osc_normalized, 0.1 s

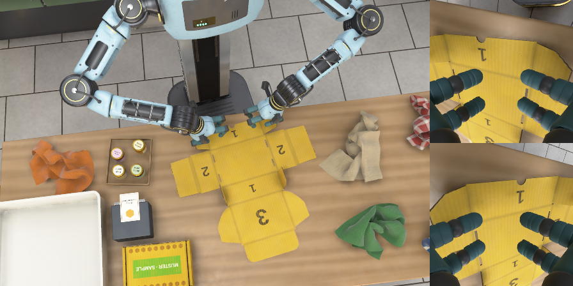R 379 -87 75, 0 42 -91, 0 91 42, 36, tips 19 -26 111, 19 26 111, -19 26 111, -19 -27 111. L 377 63 73, 0 -42 -91, -1 91 -42, 36, tips 18 26 111, 19 -26 111, -19 -26 111, -19 27 111. Base. Camera 863 -200 1411, -32 7 -94, 27 96 -2

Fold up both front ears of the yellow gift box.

[-0.004, -0.091, -0.080, 0.000, 0.000, 0.000, 0.35, 0.000, 0.000, 0.000, 0.000, 0.000, 0.000, 0.000, 0.000, 0.000, 0.000, 0.000, 0.000, -0.008, 0.091, -0.082, 0.000, 0.000, 0.000, 0.33, 0.006, -0.004, -0.005, 0.000, 0.000, 0.000, 0.000, 0.000, 0.000, 0.000, 0.000, 0.000, 0.000, 0.000, 0.000]
